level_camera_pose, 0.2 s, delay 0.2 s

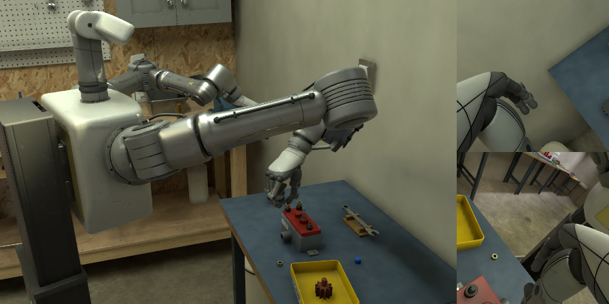R 126 570 1038, -5 100 -4, -79 -6 -61, 9, tips 17 33 122, 18 70 124, 6 47 79, -11 43 71. L 66 510 1415, 0 100 0, -96 0 -27, 69, tips 12 -8 134, 25 -93 136, 7 -93 135, -11 -43 71. Base. Camera 692, -1 37 93, 100 4 0
R532642510495600496421494439009t500500500i500500500m500500500r500500500 L517627604500600500404500473069t500500500i500500500m500500500r500500500 B500500500

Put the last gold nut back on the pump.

R527649489494600497408493461010i500499500r500500501
